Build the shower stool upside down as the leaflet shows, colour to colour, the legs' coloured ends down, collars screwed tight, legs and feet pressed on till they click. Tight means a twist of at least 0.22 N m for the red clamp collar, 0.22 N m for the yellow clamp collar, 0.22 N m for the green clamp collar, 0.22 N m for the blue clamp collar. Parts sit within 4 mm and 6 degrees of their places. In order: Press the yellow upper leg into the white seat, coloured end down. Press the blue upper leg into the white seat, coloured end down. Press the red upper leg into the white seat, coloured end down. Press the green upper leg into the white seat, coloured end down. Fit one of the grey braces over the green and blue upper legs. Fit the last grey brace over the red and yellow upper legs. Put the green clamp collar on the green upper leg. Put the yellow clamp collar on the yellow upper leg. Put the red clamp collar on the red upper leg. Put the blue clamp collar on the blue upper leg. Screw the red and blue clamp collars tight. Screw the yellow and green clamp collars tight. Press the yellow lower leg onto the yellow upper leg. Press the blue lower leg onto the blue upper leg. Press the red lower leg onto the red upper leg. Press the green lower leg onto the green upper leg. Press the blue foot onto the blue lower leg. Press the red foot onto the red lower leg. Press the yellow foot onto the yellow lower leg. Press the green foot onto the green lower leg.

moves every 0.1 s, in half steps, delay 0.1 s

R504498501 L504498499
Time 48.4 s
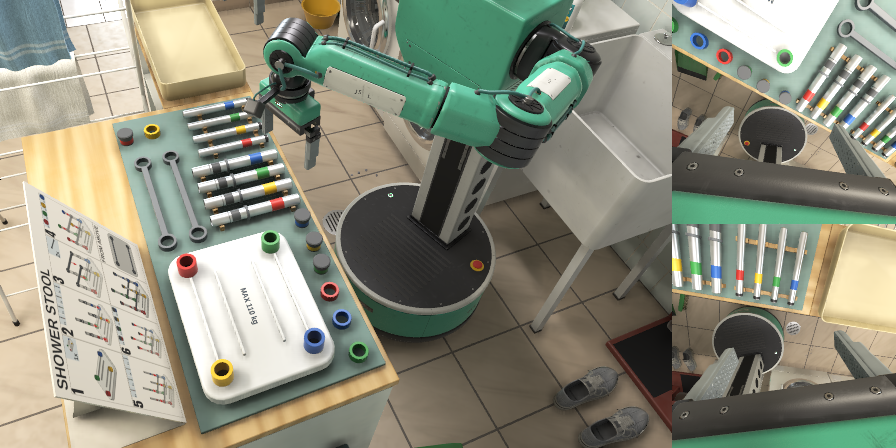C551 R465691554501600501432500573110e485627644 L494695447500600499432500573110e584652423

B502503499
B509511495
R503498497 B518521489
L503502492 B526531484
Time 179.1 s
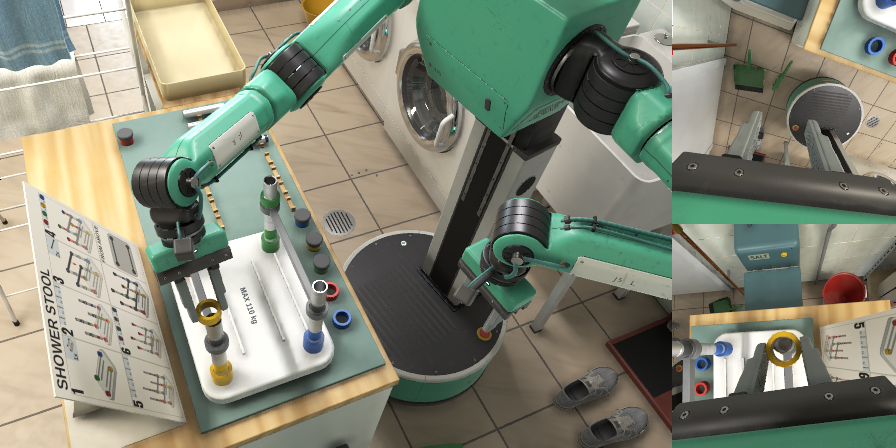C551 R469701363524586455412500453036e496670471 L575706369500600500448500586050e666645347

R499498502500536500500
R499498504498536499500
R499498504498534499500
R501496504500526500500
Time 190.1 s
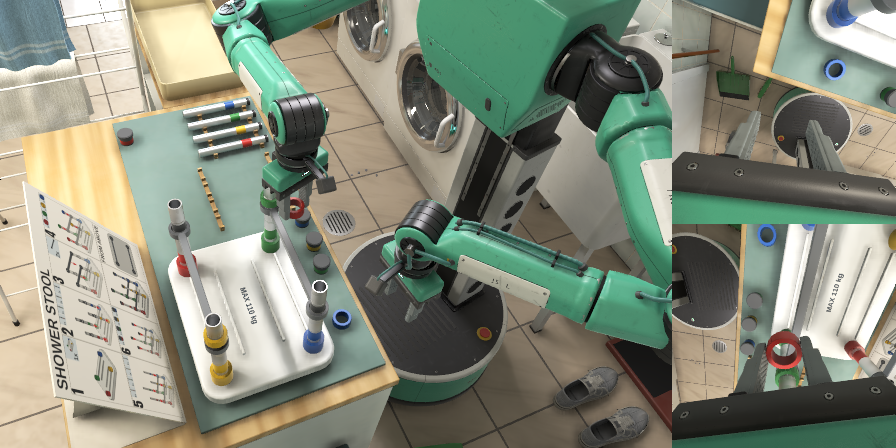C551 R497706422500600501428500431037e470672508 L547727385500600500448500586053e629656341

R404444510500514500500e477438526 L452538530
R400452509500514500500e484452518 L453538528
R397466506500514500500 L455542527
R394476501499512502500 L459546528
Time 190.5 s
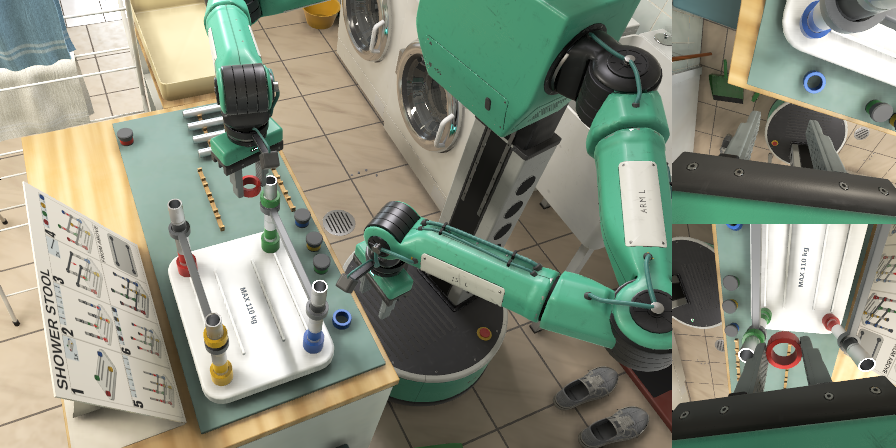C551 R477695424500600501421501438037e464660514 L537736391500600500448500586053e615660342

R396492497499512502500 L463542523
R405512494499514502500 L470538522
R418528492499514502500 L475532517
R435534493499514502500 L480528515
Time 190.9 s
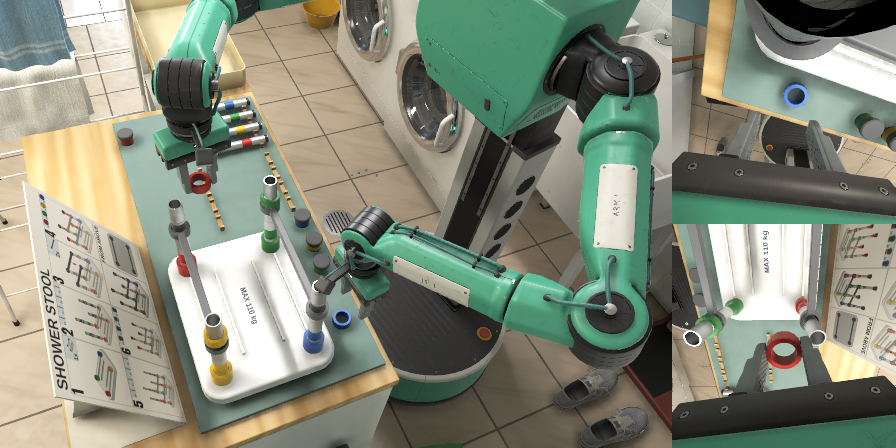C551 R456695422501600501416501446037e464656514 L529745395500600500448500586053e606666345

R453534495499512502500 L484524509
R472534495499512502500 L489520509
R487524496499510502500 L494514506
R496510499 L499506504
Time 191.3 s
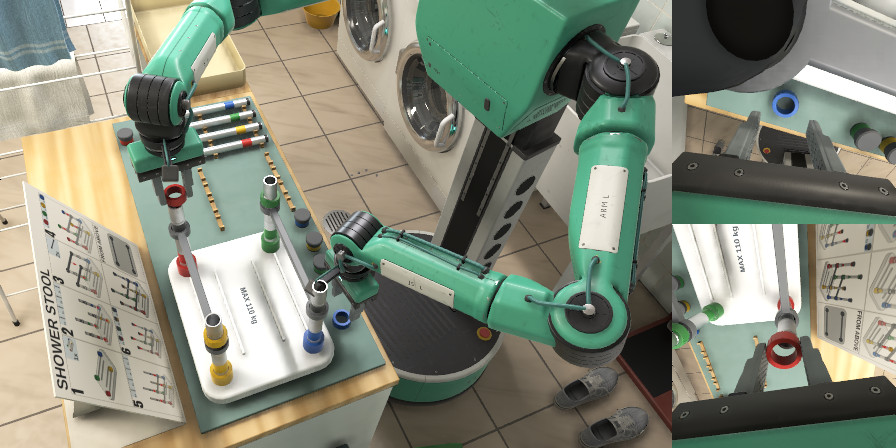C551 R447702420500600501411500454037e465658512 L526750397500600500448500586053e601670347

R501500503500502500500
hold
R501498503 L501498503
hold
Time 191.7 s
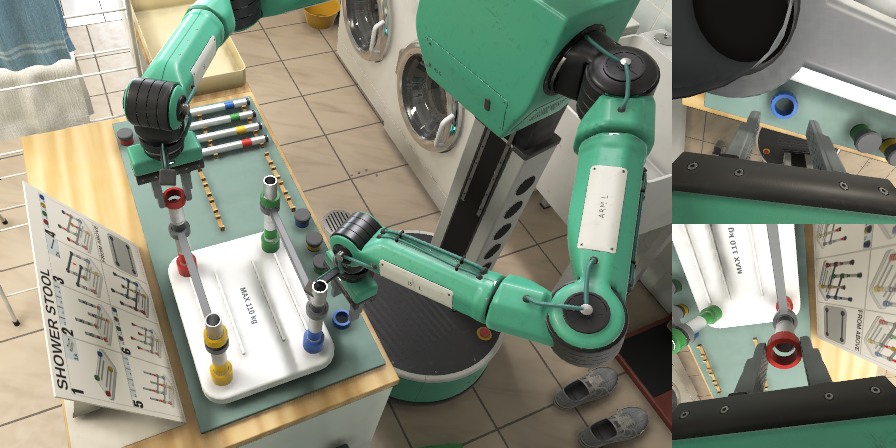C551 R446703420500600501410500456037e465659512 L526751397500600500448500586053e601671348

R501500503
R502502501
R500506500500492500500
R501506503500478500500
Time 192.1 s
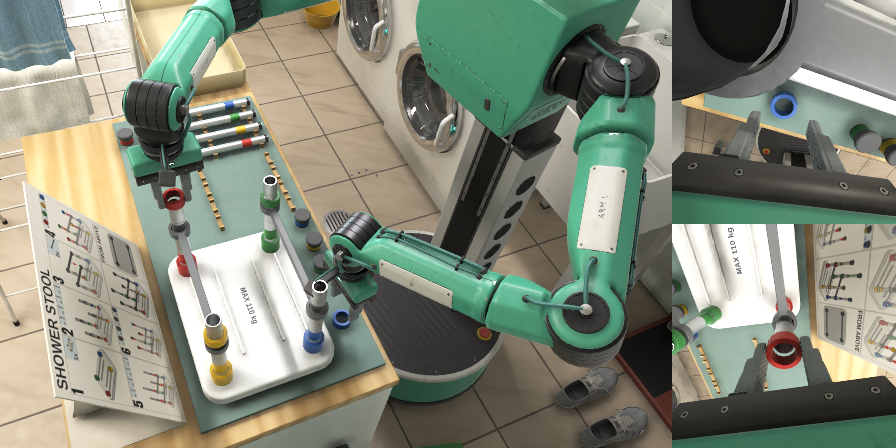C551 R446704420500600501411500455037e465659511 L525751397500600500448500586053e601671348

R501506503500454500500 L502520501e494506504
R501504503499426502500 L499558502e490524511
R501502503497410501500 L499578502e489534515
R501500503500404500500 L499564502499500502500
